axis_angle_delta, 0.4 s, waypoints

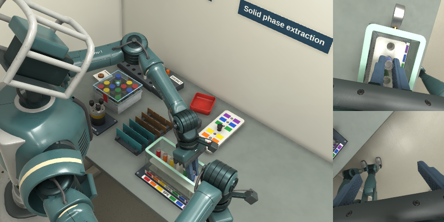R 381 -380 277, 0 0 -100, 0 -100 0, 110. L 468 -91 115, 12 -24 -96, -86 -50 2, 15. Base. Camera 59 -855 1188, 27 68 -68, 95 -32 6

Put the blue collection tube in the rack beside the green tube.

right position: 0.0 0.0 0.0
left position: 0.0 -0.1 -0.1; gripper: 2.6
base: 0.0 0.0 0.0
